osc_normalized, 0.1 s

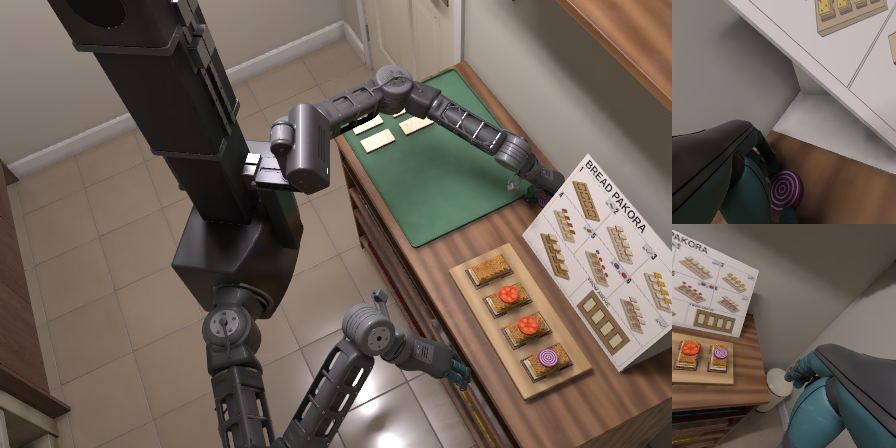R 451 -251 1134, 0 0 -100, 100 0 0, 96, tips 15 -12 123, 21 106 124, 4 106 125, -13 107 122. L 666 380 799, -1 -1 -100, -100 -8 1, 26, tips 16 -18 106, 16 -75 108, 6 -43 74, -10 -41 66. Base. Camera 541 -691 2404, -23 49 -84, 97 21 -14

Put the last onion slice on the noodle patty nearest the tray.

[0.000, 0.000, 0.000, 0.000, 0.000, 0.000, -1.00, 0.000, 0.000, 0.000, 0.000, 0.000, 0.000, 0.000, 0.000, 0.000, 0.000, 0.000, 0.000, 0.000, 0.000, 0.000, 0.000, 0.000, 0.000, 0.52, 0.000, 0.000, 0.000, 0.000, 0.012, -0.002, 0.000, 0.000, 0.000, 0.000, 0.000, 0.000, 0.000, 0.000, 0.000]
